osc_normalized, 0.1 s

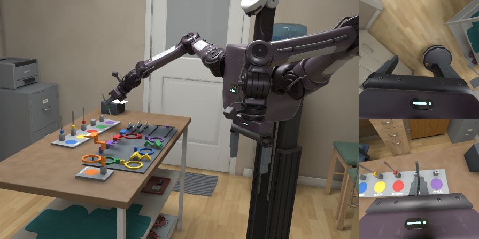R 349 -808 143, 46 -56 -69, -77 -63 1, 4. L 424 374 272, 0 0 -100, 0 -100 0, 110. Base. Camera 1118 1087 661, -53 -80 -28, -84 53 5

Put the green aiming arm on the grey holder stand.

[0.106, -0.085, 0.006, -0.112, -0.098, -0.011, 1.00, 0.000, 0.000, 0.000, 0.000, 0.000, 0.000, -1.00, 0.000, 0.000, 0.000]
